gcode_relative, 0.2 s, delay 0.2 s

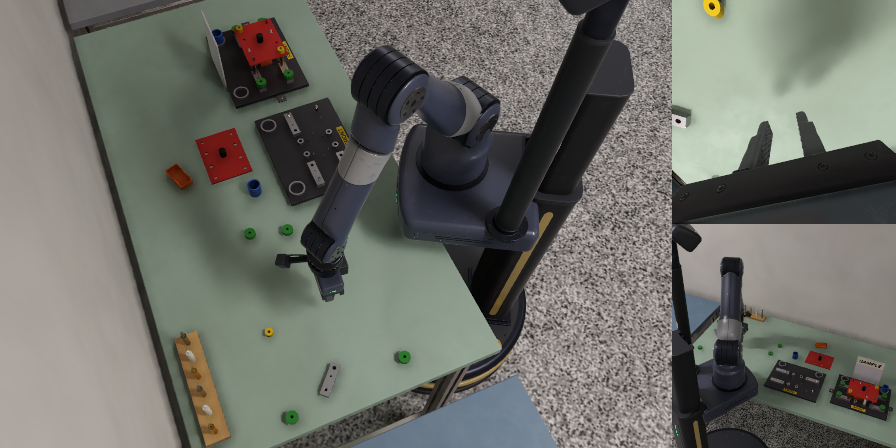R 309 308 881, 0 0 -100, 41 -91 0, 33. Base. Camera 214 857 2134, 6 -49 -87, -99 -12 -1

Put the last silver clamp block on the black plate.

G91 G1 X-6.8 Y47.0 Z-1.3 A-0.3 B-0.1 C12.5 S36.1
